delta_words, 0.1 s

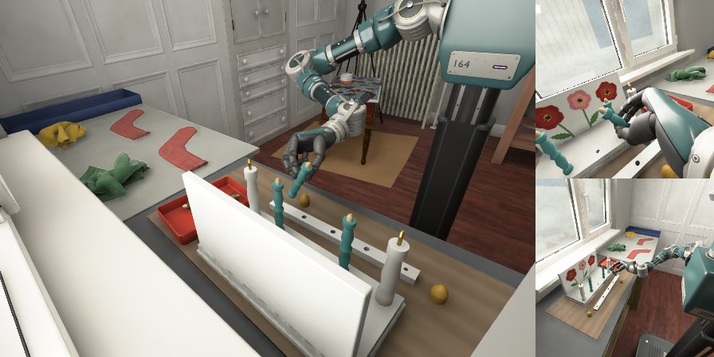R 56 332 524, -23 49 -84, -95 -28 10, 13, tips 15 31 124, 24 60 126, 6 58 125, -10 42 56, -22 41 51. Base. Camera 484, -3 55 84, 100 5 0

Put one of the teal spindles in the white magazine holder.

R right 8 up 8 near 19 tipnear 7 cw 6 tipright 2 close 13t501515495i499491497m500495498r500500500l501499501 B500500500
